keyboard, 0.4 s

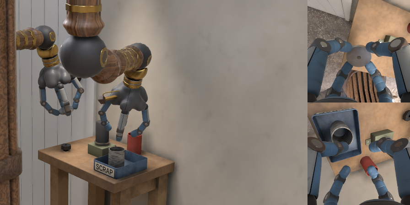R -83 513 1655, -17 94 30, 9 -29 95, 66, tips 0 -43 178, 42 0 179, 0 43 179, -43 0 179. L -304 501 1847, 24 95 19, 90 -30 33, 49, tips 0 34 178, 34 0 178, 0 -34 178, -34 0 179. Camera 1450, 1 24 97, 100 -5 0

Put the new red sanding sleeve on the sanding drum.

R> d22 f4 w87 i5 l3 L> w1 x15
